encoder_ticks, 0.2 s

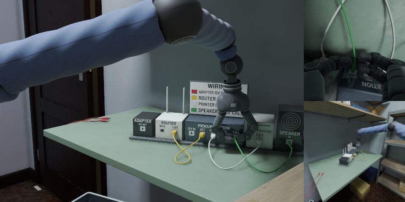R joints 114 39 -121 80 -74 15 0, 924 -386 44, 11 -3 -99, -64 77 -9, 12, tips 0 -18 158, 15 16 160, -15 16 160. Torso joints 542. Base. Camera -67 -1240 474, 58 78 -22, 80 -60 0
3349,2488,669,2962,1209,2224,2049,12,0,-18,158,15,16,160,-15,16,160,542,0,0,2048

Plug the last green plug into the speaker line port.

3349,2488,669,2962,1209,2224,2049,5,0,-15,158,15,12,160,-15,11,160,542,0,0,2048
